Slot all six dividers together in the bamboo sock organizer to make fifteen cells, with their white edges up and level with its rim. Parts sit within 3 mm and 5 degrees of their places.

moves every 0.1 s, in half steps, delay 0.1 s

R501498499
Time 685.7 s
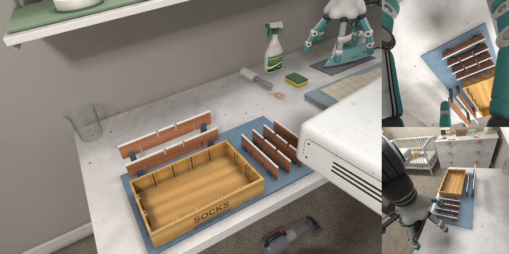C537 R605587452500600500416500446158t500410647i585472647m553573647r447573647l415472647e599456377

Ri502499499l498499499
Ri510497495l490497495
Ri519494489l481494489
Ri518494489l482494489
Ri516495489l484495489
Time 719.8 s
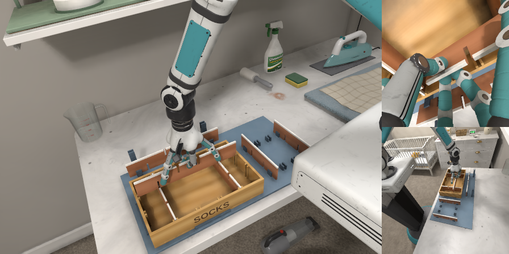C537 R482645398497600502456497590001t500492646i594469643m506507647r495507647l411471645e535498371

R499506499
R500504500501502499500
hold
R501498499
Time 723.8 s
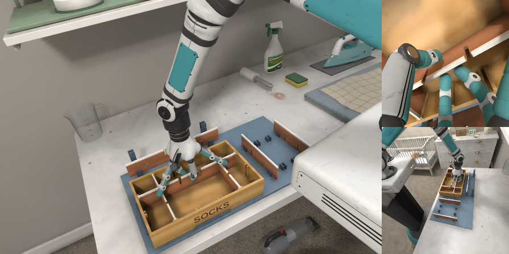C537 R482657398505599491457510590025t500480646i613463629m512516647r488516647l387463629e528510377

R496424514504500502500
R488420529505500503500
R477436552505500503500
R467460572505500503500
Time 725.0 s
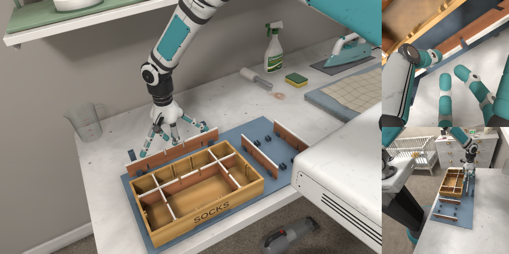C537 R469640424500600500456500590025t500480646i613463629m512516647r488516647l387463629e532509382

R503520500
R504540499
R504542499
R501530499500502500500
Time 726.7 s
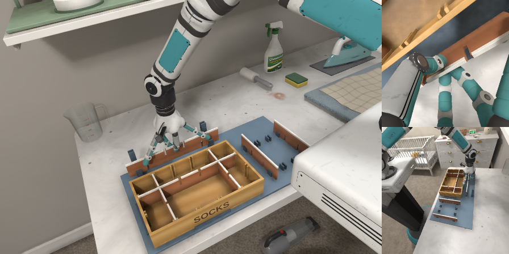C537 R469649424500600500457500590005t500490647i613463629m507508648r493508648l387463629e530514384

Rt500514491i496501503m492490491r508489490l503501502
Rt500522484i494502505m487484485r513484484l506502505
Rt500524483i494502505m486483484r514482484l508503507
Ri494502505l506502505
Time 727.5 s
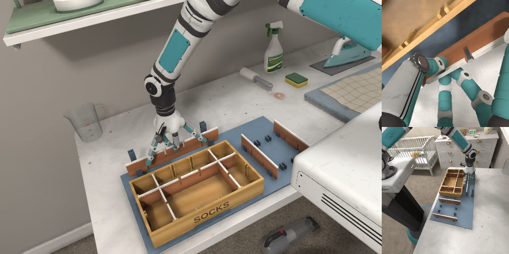C537 R469649424500600500457500590001t500492646i602467638m506507646r494507647l400467640e530514384

R501476499i494502504
R504452496i494502504
R509434484
R519430464
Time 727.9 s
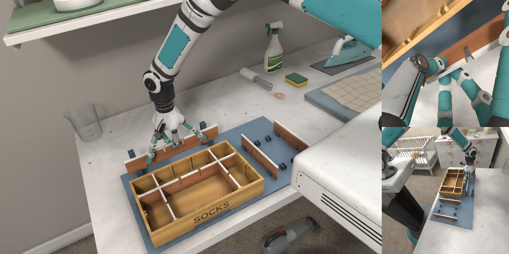C537 R469644424500600500457500590001t500492646i596469642m506507646r494507647l400467640e531511383

R532454437499500501500
R543486413
R548504404499500501500
R548508404497498503500
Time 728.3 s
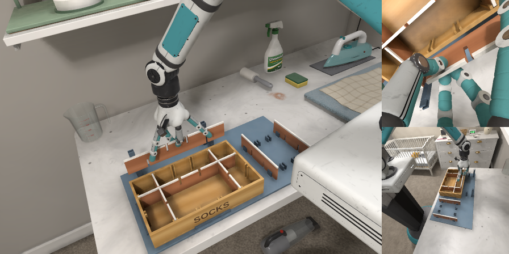C537 R477635408499600500457500590001t500492646i593469644m506507646r494507647l400467640e538496373

R547508405
R545506409499500501500
R537504427
R527502449499500501500m486483485r513484486l501500501
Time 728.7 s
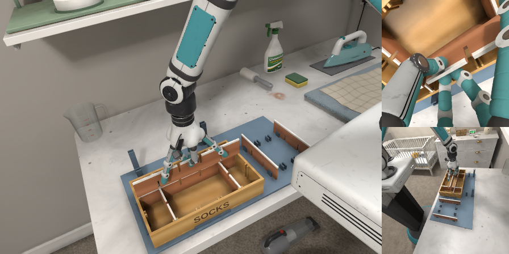C537 R487637388498600499456500590001t500492646i593469644m506507646r494507647l400467640e540489365

R516500473
R506498492499500501500
hold
hold
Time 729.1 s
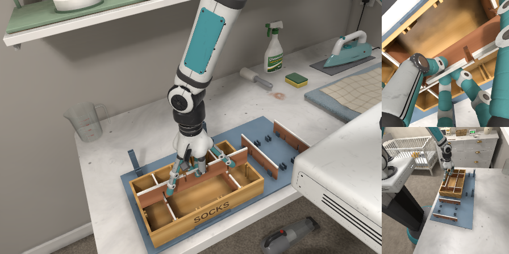C537 R489638383497600498457500590001t500492646i593469644m506507646r494507647l402468641e541488363

R503510500
R503522500
R501522501
R503516500
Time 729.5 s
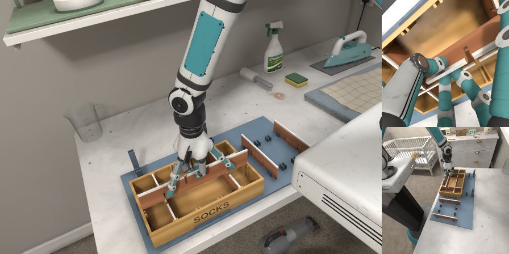C537 R489641383497600498457500590001t500492646i593469644m506507646r494507647l402468641e539491364

R506510500
R508508501
R506506500501502499500
R503506500m486482484r512484487
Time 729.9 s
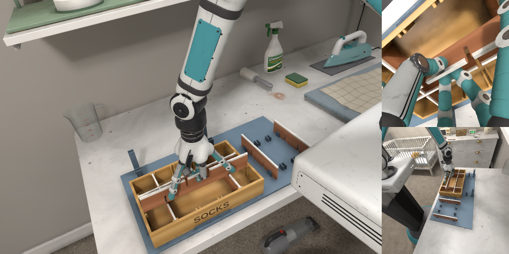C537 R490644383497600498457500590001t500492646i593469644m506507646r494507647l402468641e538492365

R501508499501500499500
R499508499503500497500
R499506499
R500504497500500497500
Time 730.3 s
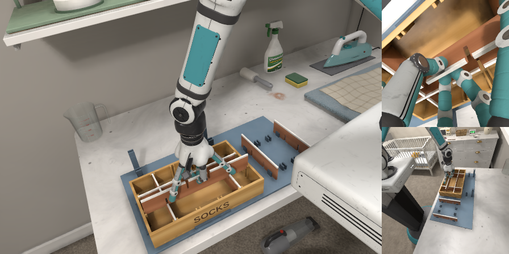C537 R489646383499600500457500590001t500492646i593469644m506507646r494507647l402468641e535494365

hold
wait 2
R503498500
Rt500521486m487484486r511487490
R503500500t500515490m490488490r507492494l499500499
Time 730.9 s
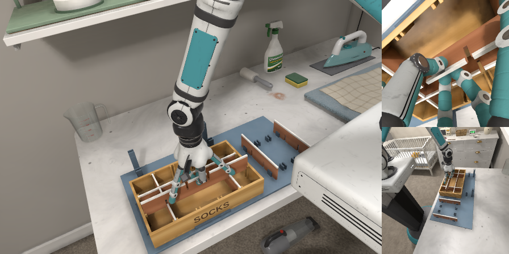C537 R489647383500600500457500590001t500492646i593469644m506507646r494507647l402468641e535495365

R503504497t500512493m492491493r505494496
R503506497t500509495m493492494r504496497
R503508500t500507496m494493495r503497498
R503508500t500506497i501500499m495494496
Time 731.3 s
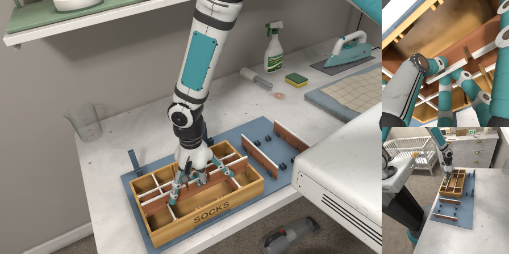C537 R489648383500600500457500590003t500491646i593469644m506508647r494508647l405469643e534495365

R503508500499500499500t500505498i502500499m496495497r504495497l494498496
R500508500496500498500t500504498i503499498m497496497r504496497l493498495
R500508500493500498500m498497498l492497494
R503510500492500497500i504499497l492498494
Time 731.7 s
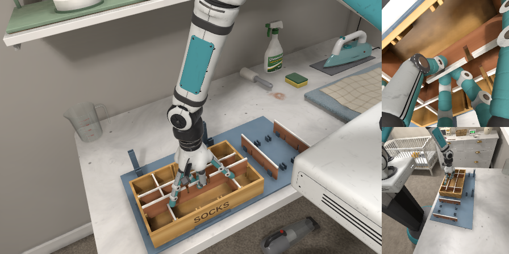C537 R489651383502600497457504590004t500491647i595469642m506508647r494508648l403468642e532498367

R504510502492500497500t500504498i504499497r503497498l492497494
R501508501493500498500i505498496l492498494
R503508500495500497500t500503498i505498497m498498498l493498494
R503508500493500495500i504499497l494498495
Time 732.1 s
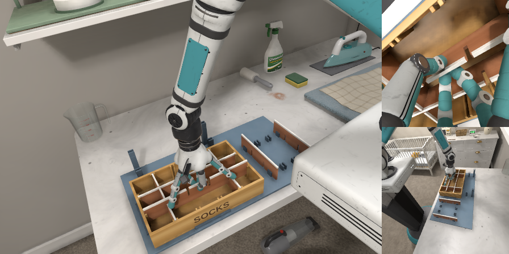C537 R489653383504600492457509590004t500490647i600468639m507508647r494508648l398467639e531500369

R501508501492500497500i503499498
R501508501i502499498l494498495
R503506500497500500500
R501504499i502500499
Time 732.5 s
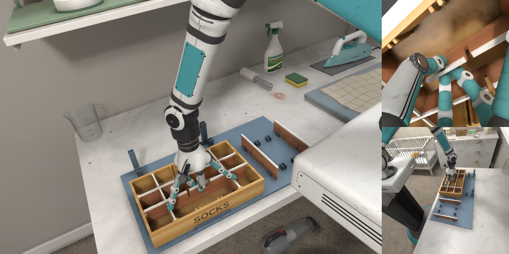C537 R489656383506599487457514589005t500490647i603466636m507508647r494508648l396466637e529504371

R503504500t500503499m498498499r502498499l497499498
R503504500t500501500i500500501m499499500r501499500l499500500
R503502500t500499500i498500501m500501500r500501500l501500501
R501500499m500501500
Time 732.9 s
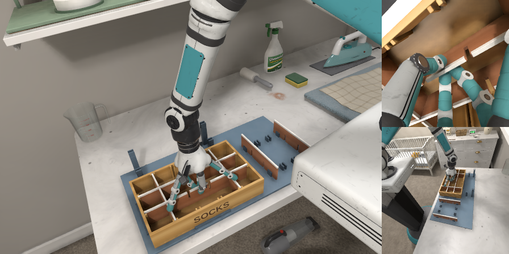C537 R489657383506599487458514589006t500489648i605466636m507509647r493509648l394466636e529505371

Rt500499499i497501502m501501499r499501499
Ri500501500
Rt500497500i499500501m502503500r498503500
Rt500494500i502499498m503505500r496506500l499500499
R503500500500500500500t500492500i505498496m504507500r495507500l498500498
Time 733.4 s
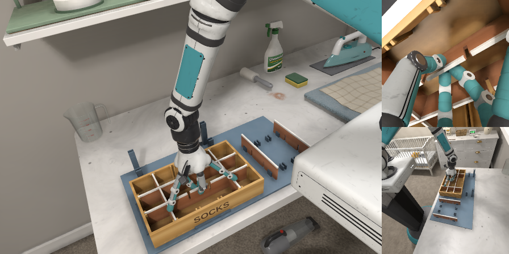C537 R489657383506599487458515589009t500488647i605466636m508510647r492510647l395466636e529505371

Ri506498495m503505500
Ri507498494r498503500l495499496
Ri504499496l493498493
R503494497r500500499l495498495
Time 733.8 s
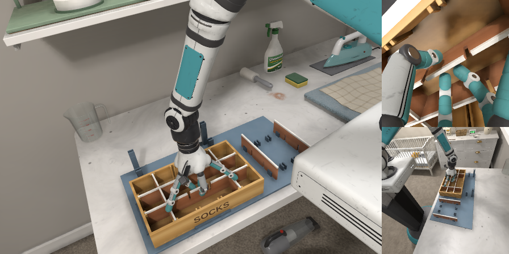C537 R489657383506599487458515589024t500480647i611464630m512516647r488516647l391465632e529505371

R504476499l498499498
R504454502500498500500
R516452509500490500500
R529462517501480501500
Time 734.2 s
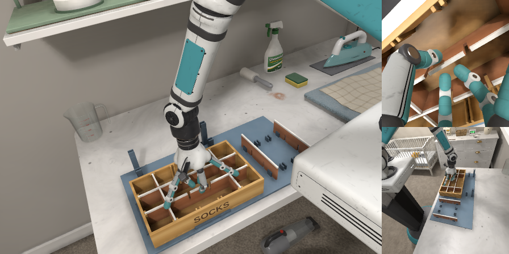C537 R489651384506599487456514589024t500480647i612463629m512516647r488516646l388464630e533499370

R537476523500472503500
R541484525501466504500
R542490527503464503500
R542494527501466501500
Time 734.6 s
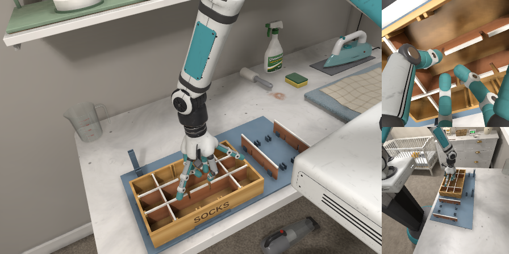C537 R497646389506599489437512576024t500480647i612463629m512516647r488516646l387463629e538495372

R544496528500466503500
R544498528501464504500
R544498528503464503500
R545498527503466503500
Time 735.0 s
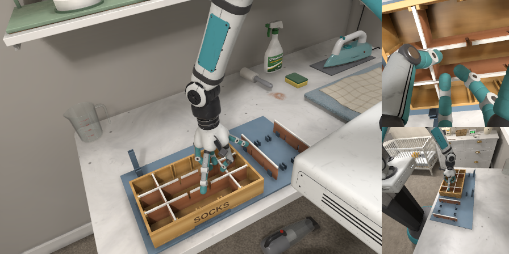C537 R507646396507599492418510556024t500480647i612463629m512516647r488516646l387463629e543493376

R542498527503466503500
R542498527503466503500
R544498528503466503500
R545498527501466504500
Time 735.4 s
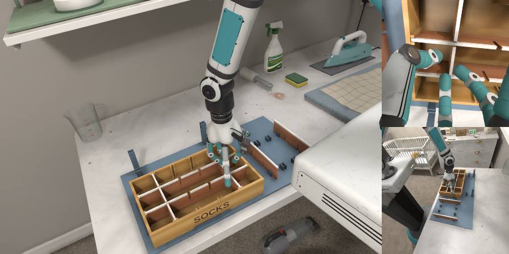C537 R514646401506600494407507536024t500480647i612463629m512516647r488516646l387463629e546491378

R544498528501464504500
R544498528501464501500
R542498527501466501500
R542500527503466503500
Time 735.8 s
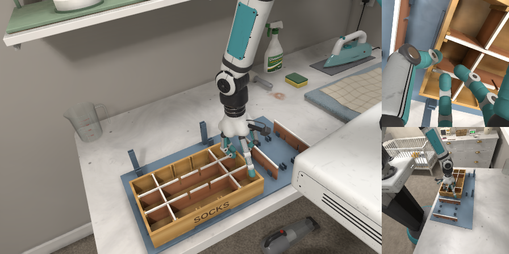C537 R524646408504600496401505509024t500480647i612463629m512516647r488516646l387463629e551490382

R544500528503466503500
R545500527503466503500
R545504527501466504500
R542508527501466504500
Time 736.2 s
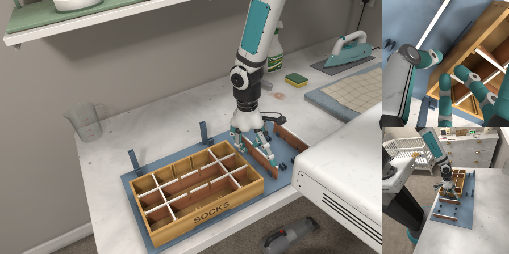C537 R534646415502600499402502479024t500480647i612463629m512516647r488516646l387463629e558489387

R534514523503468503500
R526520517501470501500
R516514509501482501500
hold
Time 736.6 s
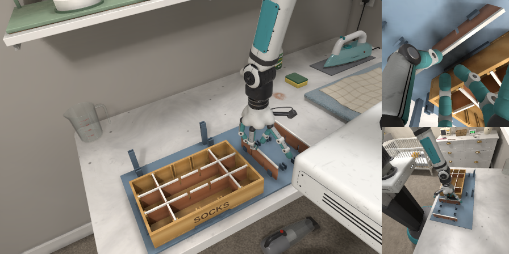C537 R540650420500600499410500457024t500480647i612463629m512516647r488516646l387463629e560491392

hold
R503498497
R503502497
R501518499
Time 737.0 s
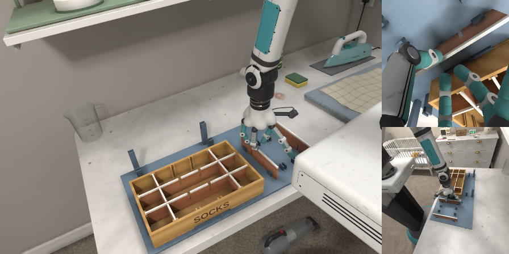C537 R541650420500600500410500457024t500480647i612463629m512516647r488516646l387463629e560492392

R501536499
R501540499
R503532497
R504518499
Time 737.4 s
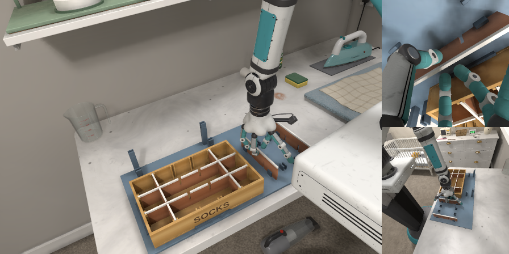C537 R541657420500600500410500457024t500480647i612463629m512516647r488516646l387463629e558496396

hold
hold
Rt500502500m499499500r501500500
Rt500505500m497496500r503497500
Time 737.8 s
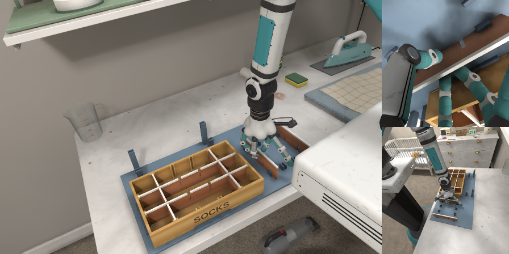C537 R541659420500600500410500457024t500480647i612463629m512516647r488516646l387463629e557498397

Rt500505500
Rt500505500m496496500r503496500
Rt500505500m496495500r503496500
Rt500505500m496495500r503496500
